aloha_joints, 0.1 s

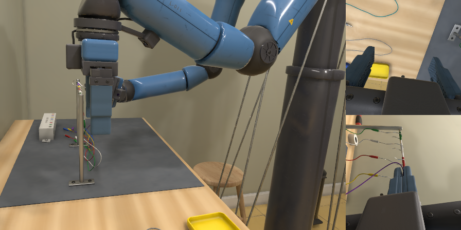R joints 5 5 73 -75 66 -31, 565 -59 190, 52 84 14, -27 1 96, 3. L joints 7 29 86 0 -115 -7, 589 275 199, 0 0 -100, 0 -100 0, 94. Torso joints 757. Base. Camera 634 747 319, -34 -91 -23, -94 33 6
[0.117, 0.509, 1.502, 0.000, -2.009, -0.119, 1.00, 0.083, 0.081, 1.281, -1.313, 1.144, -0.535, 0.04, 0.757, 0.000, 0.000, 0.000]

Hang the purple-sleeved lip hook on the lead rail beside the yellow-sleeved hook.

[0.116, 0.510, 1.500, 0.000, -2.008, -0.118, 1.00, 0.084, 0.088, 1.267, -1.340, 1.171, -0.575, 0.00, 0.757, 0.000, 0.000, 0.000]
